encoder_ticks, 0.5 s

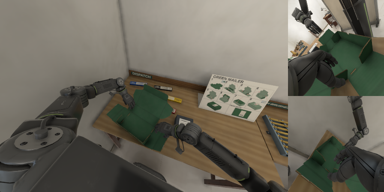R joints 33 36 -69 119 51 -53 -10, 345 21 151, 1 11 -99, 18 98 11, 36, tips 13 15 105, 17 64 105, 3 64 105, -10 64 102, -23 66 91. L joints 52 49 -74 60 113 -78 -112, 471 319 97, 0 0 -100, 36 93 0, 46, tips 13 -10 105, 17 -69 105, 3 -69 105, -10 -69 102, -23 -71 92. Torso joints 864. Base. Head 24 49. Camera 125 32 731, 59 26 -76, 40 -92 0
2425,2453,1266,3398,2625,1444,1933,36,13,15,105,17,64,105,3,64,105,-10,64,102,-23,66,91,2645,2610,1207,2735,3329,1164,773,46,13,-10,105,17,-69,105,3,-69,105,-10,-69,102,-23,-71,92,864,0,0,2048,2316,2611

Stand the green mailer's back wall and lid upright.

2425,2453,1266,3399,2625,1443,1934,36,12,15,105,17,64,105,3,64,105,-11,65,102,-23,66,91,2635,2558,1162,2637,3356,1195,704,46,13,-10,104,17,-68,106,3,-69,105,-10,-69,102,-23,-71,92,864,0,0,2048,2316,2611
